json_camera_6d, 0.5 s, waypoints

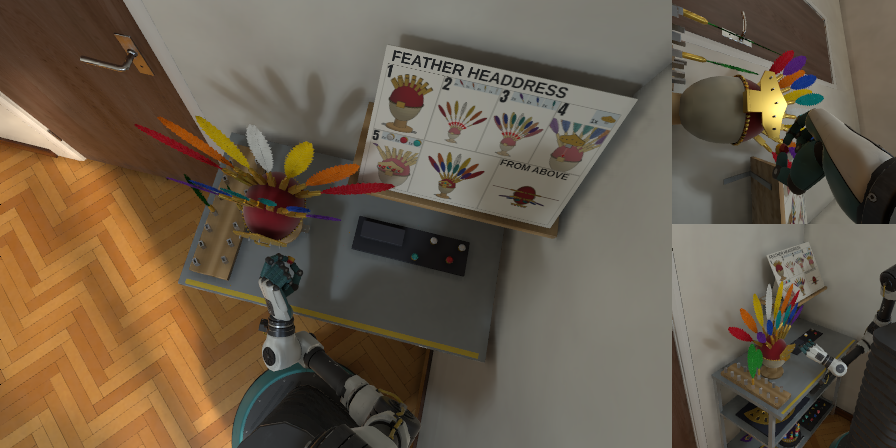R -103 81 1005, 53 -82 22, -65 -56 -51, 5, tips 18 32 106, 18 61 108, 7 45 63, -10 42 56, -22 42 51. Base. Camera 1171, 1 -28 -96
{"arm": {"position": [-0.103, 0.081, 1.005], "rotation": [-0.540, -0.122, 0.833, -0.655, -0.561, -0.507], "gripper": 0.005, "thumb": [0.018, 0.032, 0.106], "index": [0.018, 0.061, 0.108], "middle": [0.007, 0.045, 0.063], "ring": [-0.010, 0.042, 0.056], "little": [-0.022, 0.042, 0.051]}, "base": [0.000, 0.000, 0.000]}

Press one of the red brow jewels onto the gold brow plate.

{"arm": {"position": [-0.200, 0.058, 1.003], "rotation": [-0.459, -0.068, 0.886, -0.809, -0.379, -0.449], "gripper": 0.000, "thumb": [0.018, 0.036, 0.103], "index": [0.019, 0.054, 0.104], "middle": [0.007, 0.045, 0.063], "ring": [-0.011, 0.042, 0.057], "little": [-0.022, 0.042, 0.051]}, "base": [0.000, 0.000, 0.000]}
